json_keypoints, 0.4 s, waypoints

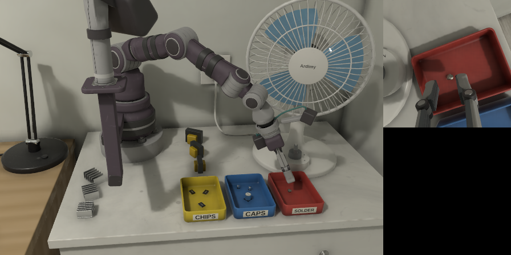R 346 -240 836, 42 -5 -90, -11 -99 0, 23. Camera 84 -866 1263, 8 89 -44, 100 -9 0
{"arm": {"points": [295.5, -233.9, 944.3, 348.8, -218.4, 835.8, 344.2, -261.1, 835.9]}}

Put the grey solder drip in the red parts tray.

{"arm": {"points": [273.3, -218.9, 996.4, 328.2, -182.7, 887.7, 319.3, -265.2, 887.5]}}
